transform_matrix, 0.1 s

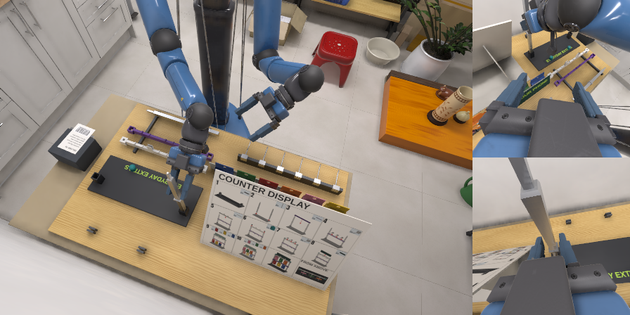R 743 83 1055, 81 -13 -57, -16 -99 0, 32. L 508 240 1111, 46 -69 -56, -83 -55 0, 94. Base. Camera 985 257 1763, -48 -4 -88, -18 98 5
right matrix: 0.568 -0.160 0.807 0.743 -0.090 -0.987 -0.132 0.083 0.818 0.003 -0.575 1.055; gripper: 0.032
left matrix: 0.308 -0.834 0.458 0.508 -0.463 -0.552 -0.694 0.240 0.831 0.002 -0.556 1.111; gripper: 0.094
base: 0.000 0.000 0.000

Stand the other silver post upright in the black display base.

right matrix: 0.567 -0.160 0.808 0.738 -0.090 -0.987 -0.132 0.084 0.819 0.003 -0.574 1.059
left matrix: 0.306 -0.834 0.459 0.508 -0.462 -0.552 -0.694 0.240 0.832 0.000 -0.554 1.111
